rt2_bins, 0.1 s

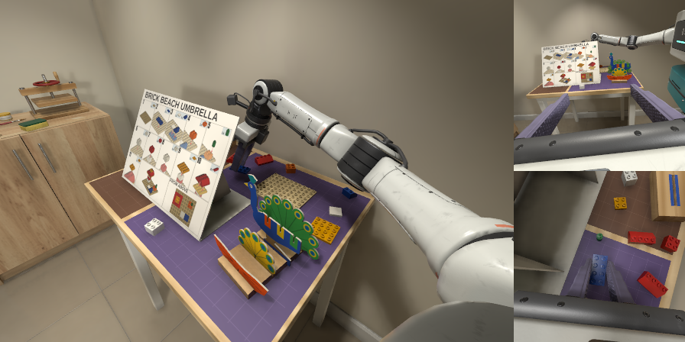R 684 -387 53, 36 16 -92, 40 -91 0, 31. L 378 272 184, 28 -95 -16, -96 -29 4, 128. Base. Head -37 32. Camera 141 -54 425, 68 -51 -53, -60 -80 0

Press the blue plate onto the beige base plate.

0 128 128 129 128 128 128 255 128 128 128 128 128 128 0 128 128 128 128 128
